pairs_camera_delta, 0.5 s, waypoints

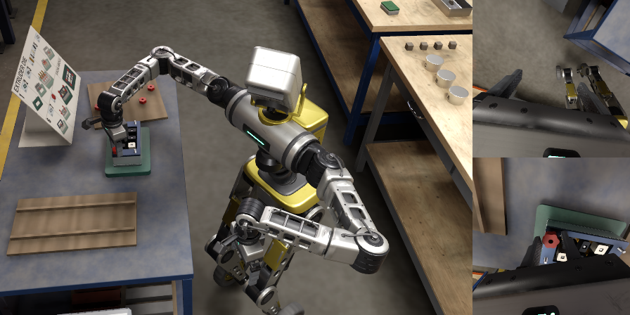R -417 -30 1724, -6 71 70, -54 -62 57, 39. L 20 284 1330, -6 71 70, -38 -67 64, 110. Base. Camera 1320, 6 -71 -71

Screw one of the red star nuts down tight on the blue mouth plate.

R: position x=+0 y=+0 z=+0 rotation rx=-2.2 ry=+25.1 rz=+25.1 grip=-39
